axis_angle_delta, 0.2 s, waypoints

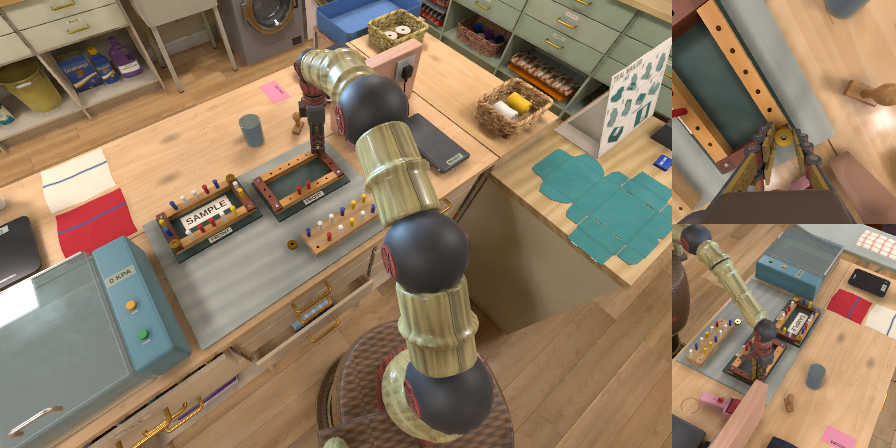R 803 67 65, 0 0 -100, 100 -9 0, 27. Camera 49 178 838, 49 -12 -86, -22 -97 0

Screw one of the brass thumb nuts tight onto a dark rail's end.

position: -0.1 -0.1 0.0; rotation: 0.00 0.00 -1.00 29.6; gripper: 1.8
